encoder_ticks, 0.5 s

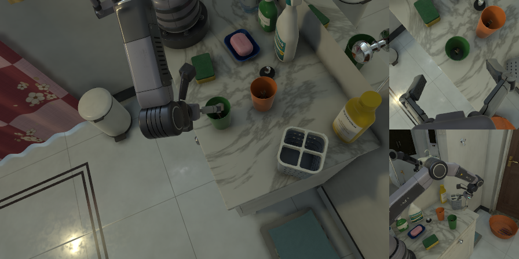R joints 14 55 70 14 86 7, 461 -67 1024, -41 35 -84, 46 88 13, 92. Camera 764 -73 1597, -41 -4 -91, 35 92 -20
2207,2670,2839,2203,3024,2128,92

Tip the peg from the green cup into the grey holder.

2271,2911,2647,2353,3217,2303,92
